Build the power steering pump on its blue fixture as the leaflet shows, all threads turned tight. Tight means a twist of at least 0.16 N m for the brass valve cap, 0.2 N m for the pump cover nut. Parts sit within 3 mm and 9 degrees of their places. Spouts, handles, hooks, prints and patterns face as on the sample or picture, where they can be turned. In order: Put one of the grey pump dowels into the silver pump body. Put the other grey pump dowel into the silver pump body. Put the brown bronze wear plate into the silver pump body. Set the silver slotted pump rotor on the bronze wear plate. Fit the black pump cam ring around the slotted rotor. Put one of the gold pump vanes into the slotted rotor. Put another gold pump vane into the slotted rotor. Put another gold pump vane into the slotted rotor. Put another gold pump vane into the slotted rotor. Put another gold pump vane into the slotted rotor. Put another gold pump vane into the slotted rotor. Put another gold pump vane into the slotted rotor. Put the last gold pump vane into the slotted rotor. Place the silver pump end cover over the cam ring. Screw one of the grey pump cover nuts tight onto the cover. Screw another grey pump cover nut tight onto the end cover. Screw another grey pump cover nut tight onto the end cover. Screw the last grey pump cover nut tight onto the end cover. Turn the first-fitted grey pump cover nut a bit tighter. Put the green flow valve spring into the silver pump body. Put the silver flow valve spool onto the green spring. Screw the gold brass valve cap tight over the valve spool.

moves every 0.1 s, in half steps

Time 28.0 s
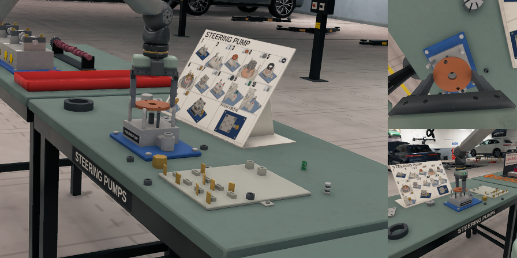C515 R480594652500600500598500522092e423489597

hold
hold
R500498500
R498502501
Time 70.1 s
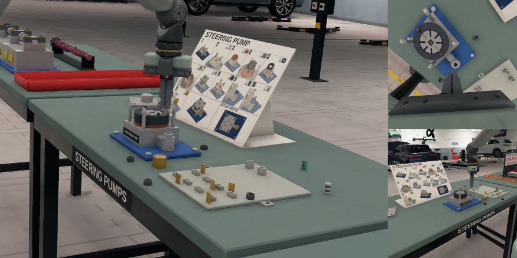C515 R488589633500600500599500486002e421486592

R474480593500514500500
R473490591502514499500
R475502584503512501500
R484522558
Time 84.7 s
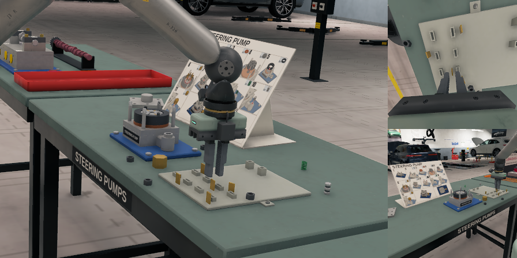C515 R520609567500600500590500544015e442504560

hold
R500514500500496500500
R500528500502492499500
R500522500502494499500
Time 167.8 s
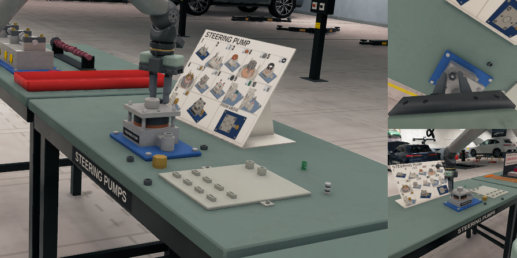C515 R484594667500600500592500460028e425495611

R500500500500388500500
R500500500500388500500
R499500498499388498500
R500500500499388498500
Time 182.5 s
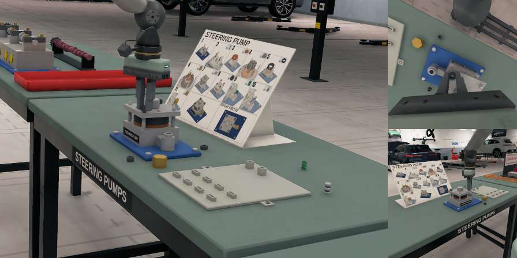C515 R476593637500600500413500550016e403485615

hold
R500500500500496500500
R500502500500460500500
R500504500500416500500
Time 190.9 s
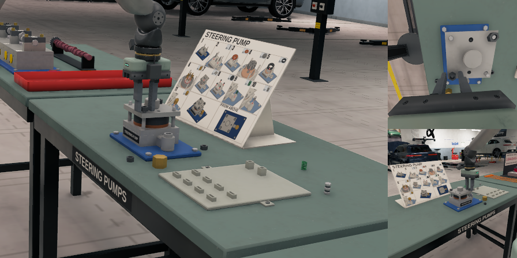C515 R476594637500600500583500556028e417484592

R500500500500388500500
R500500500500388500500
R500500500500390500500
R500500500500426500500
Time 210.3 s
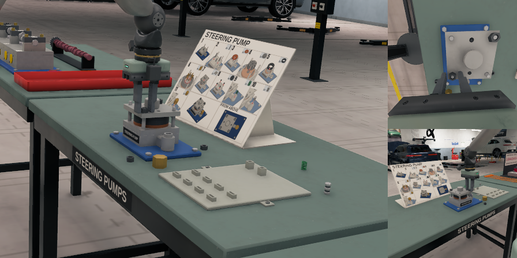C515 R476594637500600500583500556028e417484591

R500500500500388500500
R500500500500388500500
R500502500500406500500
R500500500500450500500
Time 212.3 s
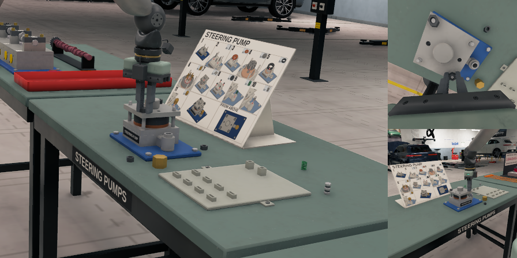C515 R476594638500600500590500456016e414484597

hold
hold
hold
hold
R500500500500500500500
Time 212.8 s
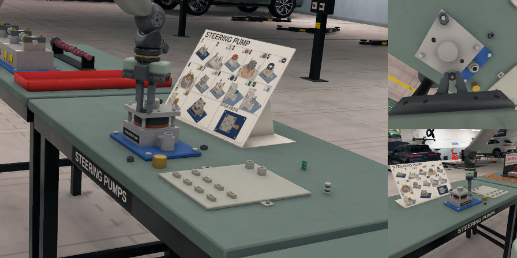C515 R476594638500600500596500470016e414484597

R500500500500512500500
R500500500500526500500
R500500500500524500500
hold
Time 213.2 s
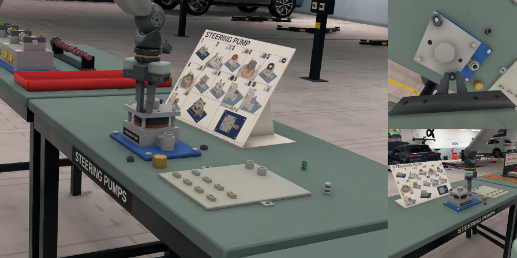C515 R476594638500600500592500461016e414484597

hold
R500500500500504500512
hold
hold
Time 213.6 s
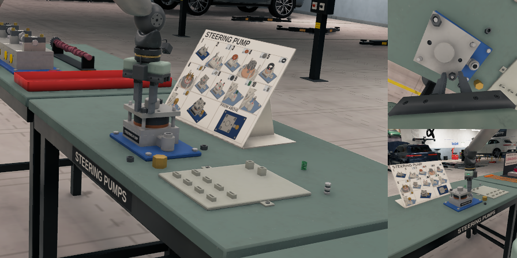C515 R476594638500600500591500459028e414484597

hold
hold
hold
R505476503
R516454505500498500500
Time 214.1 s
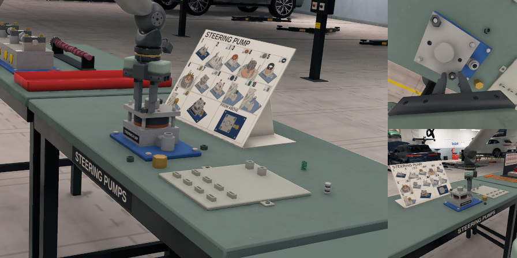C515 R477592638500600500591500459028e413483597

R541450509500486500500
R567462518500474500503
R578484520500464500500
R574500520500460500500
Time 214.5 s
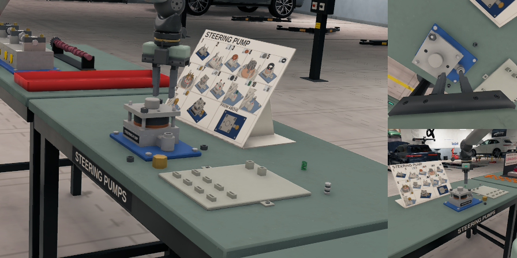C515 R489584641500600500597500476031e420487598

R563510517500464500500
R553514514499468498500
R561528518499460498500
R574546520500450500500
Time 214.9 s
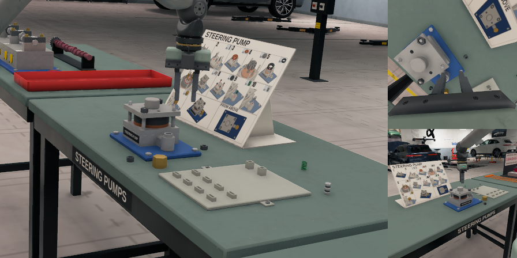C515 R503588645500600500600500506031e432496601

R569568517500446500500
R551580515501446497500
R531578511501450497500
R516568503500460500500
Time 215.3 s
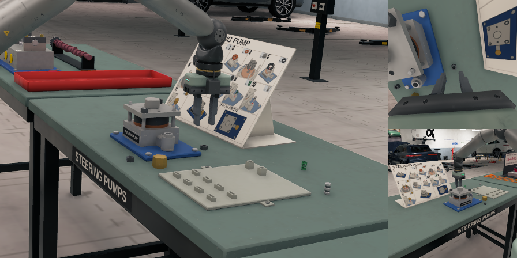C515 R515604648500600500589500545031e445510603

R505538503502478499500
R500512500
hold
hold
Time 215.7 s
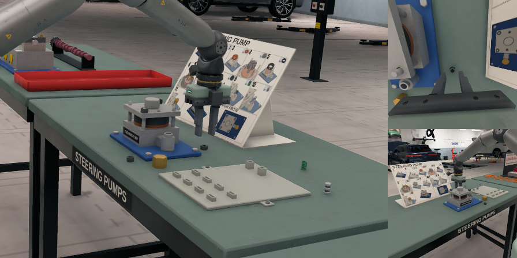C515 R515609649500600501585500553031e447513603

R500518500
R499536498498502501500
R499542498
R500536500499502498500
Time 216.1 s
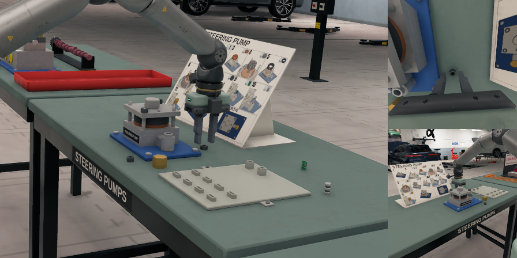C515 R515616648500600500585500553031e449516604

R500522500
hold
R500500500
R500500500500500500469
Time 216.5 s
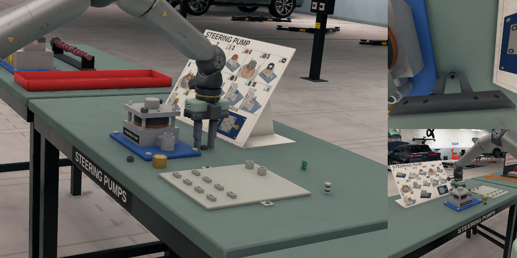C515 R516618648500600500585500552031e449517604

hold
hold
hold
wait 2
R498470501
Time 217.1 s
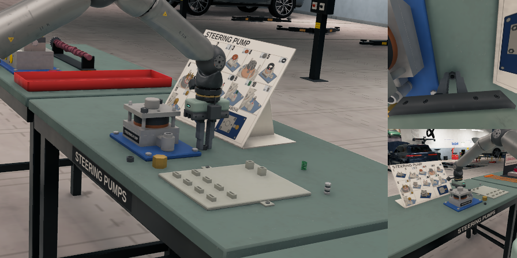C515 R515618648500600499585500552016e449517604

R494440502
R484414501
R472404503
R452404508501496502500
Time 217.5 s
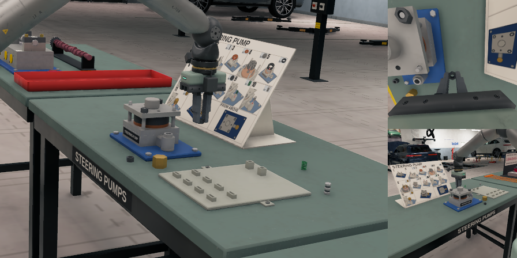C515 R511598649501600500585499552016e443507602

R434414511501492502500
R418434513500492500500
R403452513500490500500
R396468516499488503500
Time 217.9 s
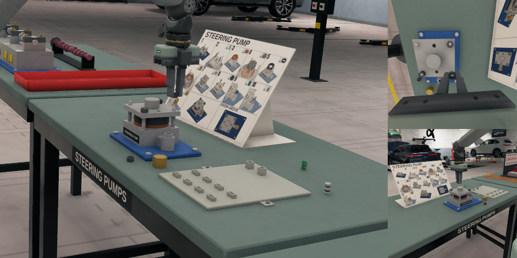C515 R491585652501600500581499559016e428493598

R394480516499488503500
R394492516500488500500
R402504516500490500500
R428526511
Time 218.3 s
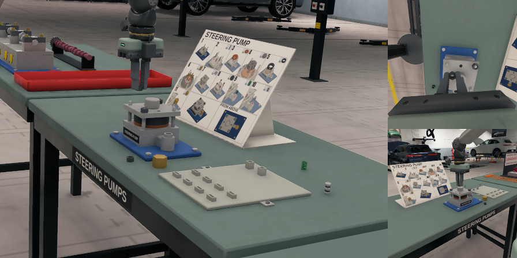C515 R469584655501600500576499565016e414484596

R460544507501498502500
R484532503
hold
R500500500
hold
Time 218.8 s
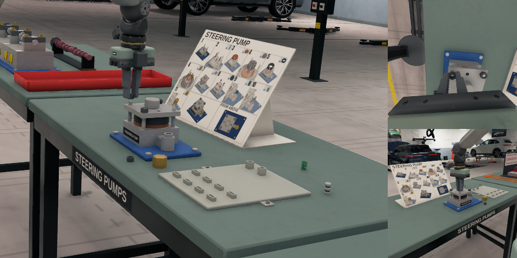C515 R465590656500600500576500565016e414484597

hold
R500502500
R500508500
R502510499
R502510499
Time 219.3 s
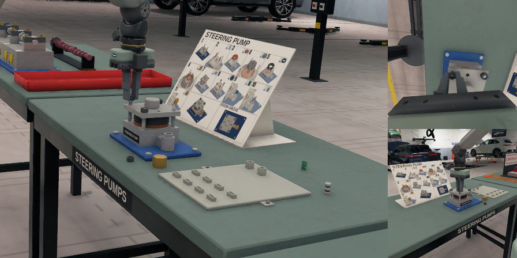C515 R465591656500600500576500565016e415484598

R500508500
R498508501
R500506500
hold
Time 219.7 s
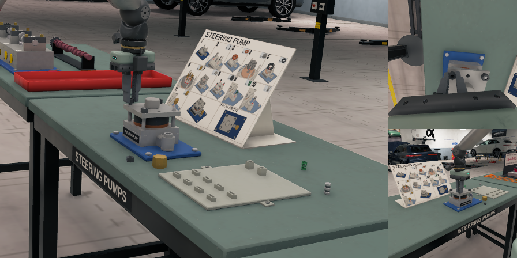C515 R465592656500600500576500565016e415485598

hold
hold
R500504500500508500500
R500504500500546500500
R500504500500586500500
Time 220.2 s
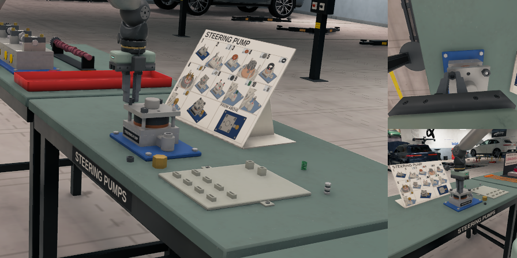C515 R465592656500600500585500553016e415484599

R500504500500606500500
R500504500500608500500
R500504500500608500500
R500504500500610500500
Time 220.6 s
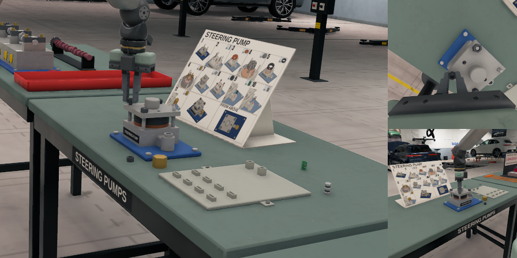C515 R465592656500600500594500465016e411484603

R500504500500610500500
R500504500500608500500
R500504500500610500500
R500504500500610500500
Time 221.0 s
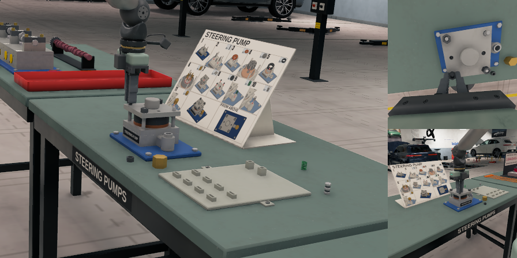C515 R465592656500600500537500407016e408484606

R500504500500610500500
R500504500500608500500
R502504499500608500500
R501504497500610500500
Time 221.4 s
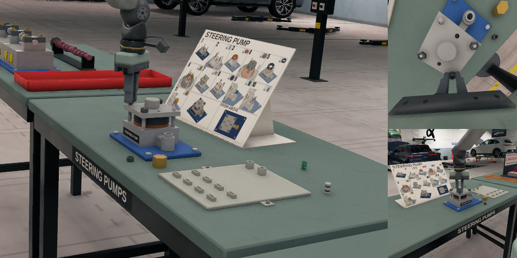C515 R465592656500600500466500406016e405484610

R501504497500610500500
R499504498500608500500
R499504498500610500500
R499504498500610500500
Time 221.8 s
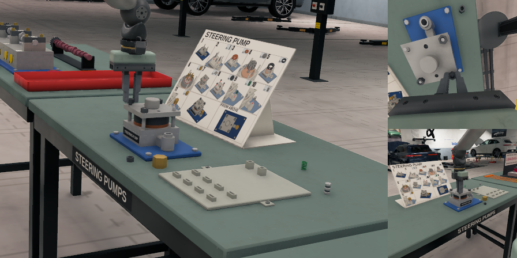C515 R465592656500600500404500472016e402484614

R499504498500610500500
R499504498500602500500
R499504498500562500500
R499504498500522500500
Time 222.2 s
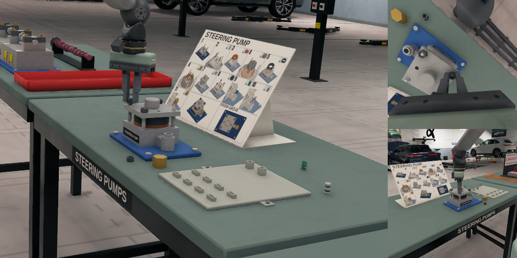C515 R465593656500600500405500530016e399485617

hold
hold
R500500500
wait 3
R500500500500500500512
hold
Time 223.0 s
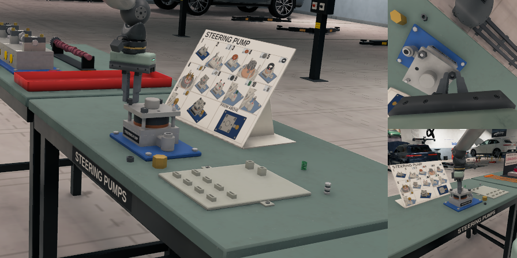C515 R465593656500600500405500531017e399485618

R500500500500496500500
R500502500500462500500
R499502498500416500500
R499502498500392500500
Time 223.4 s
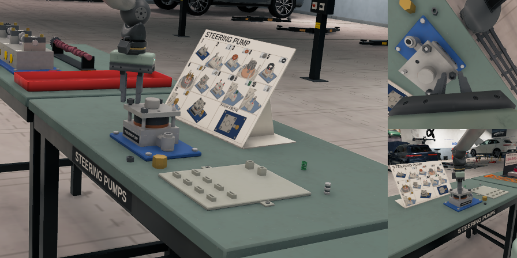C515 R465593656500600500400500499028e401485616

R500500500500388500500
R500500500500388500500
R500500500500386500500
R500500500500388500500
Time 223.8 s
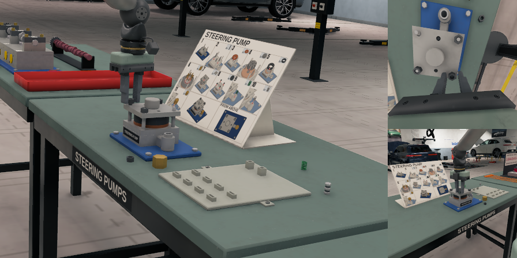C515 R465593656500600500437500423028e404484612

R500500500500388500500
R500500500500388500500
R500500500500388500500
R500500500500388500500
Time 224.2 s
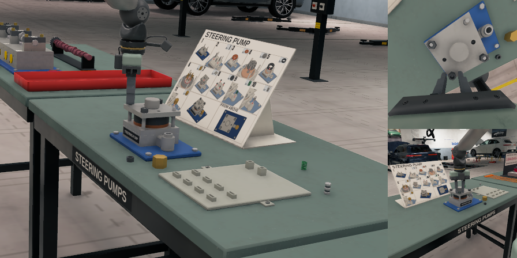C515 R465593656500600500518500402028e407484608

R500500500500388500500
R500500500500388500500
R500500500498386501500
R500502500498388501500
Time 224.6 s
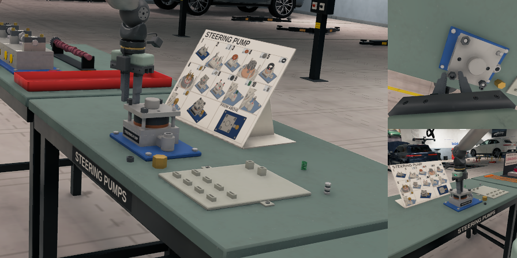C515 R465593656500600500587500451028e410484604

R500502500500388500500
R500500500500388500500
R500498500500388500500
R500500500500388500500
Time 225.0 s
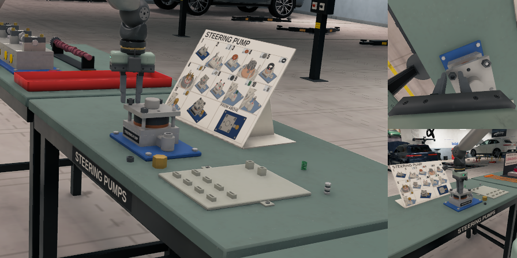C515 R465593656500600500594500535028e414484600

R499500498500386500500
R500500500500386500500
R502500499500388500500
R500500500500388500500
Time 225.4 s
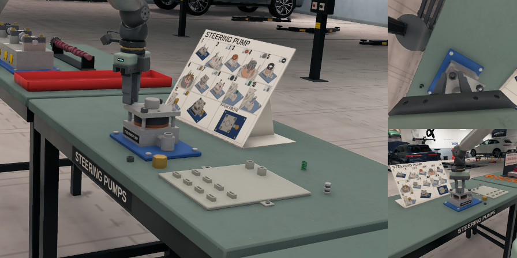C515 R465593655500600500533500594028e418485596

R500500500500390500500
R500502500500426500500
R500502500500474500472
R500500500500496500500
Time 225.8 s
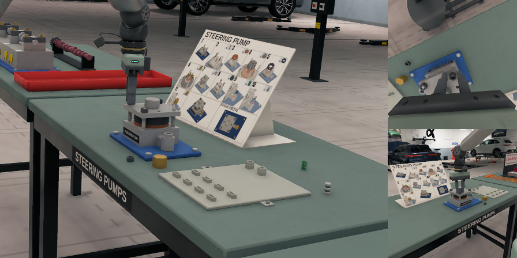C515 R465593656500600500479500598016e421486593

hold
hold
R500498500500504500500
R500500500500540500500
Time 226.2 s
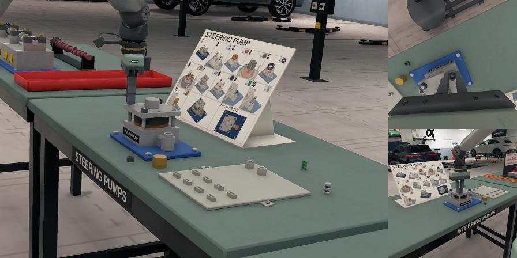C515 R465593656500600500480500598016e421486593

R499500498500586500500
R499500498500608500500
R499500498500612500500
R499500498500614500500
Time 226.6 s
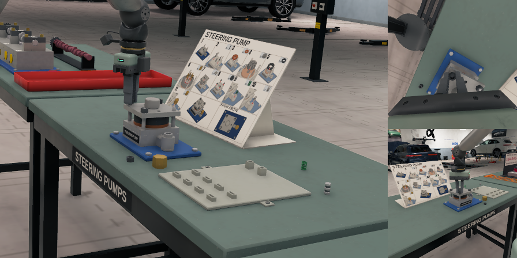C515 R465593656500600500552500586016e417485597

R499500498500614500500
R499500498500612500500
R499500498500614500500
R499500498500614500500
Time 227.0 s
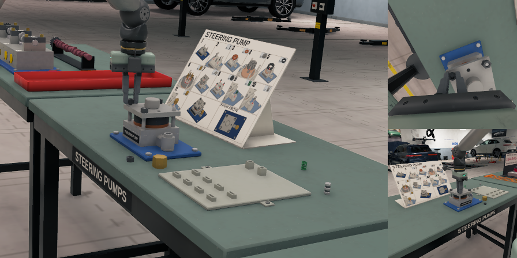C515 R465593656500600500599500515016e413484601

R499500498500612500500
R499500498500612500500
R499500498500614500500
R499500498500614500500
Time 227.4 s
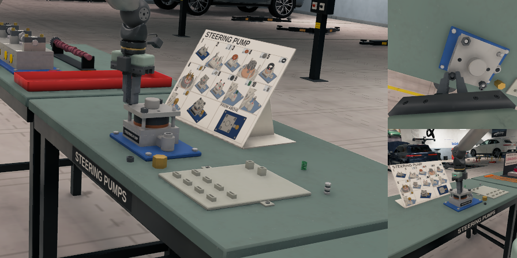C515 R465593656500600500582500443016e410484605

R499500498500612500500
R499500498500612500500
R499500498500614500500
R499500498500612500500
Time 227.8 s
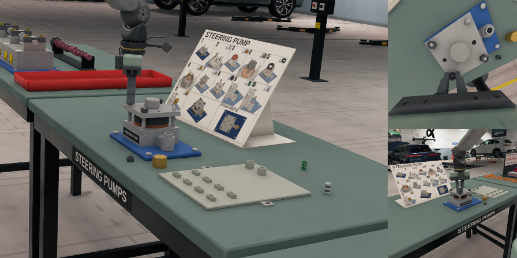C515 R465593656500600500497500400016e407484609

R499500498500614500500
R499500498500614500500
R499500498500612500500
R499500498500612500500
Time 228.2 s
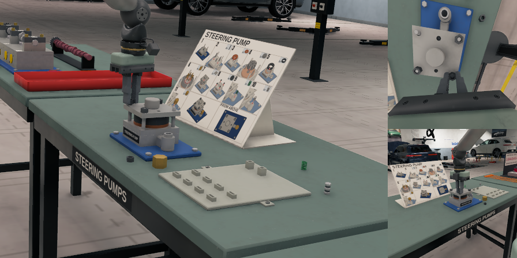C515 R465593656500600500422500438016e403484613

R499500498500614500500
R500500500500612500500
R500500500498610501500
R500500500500574500500
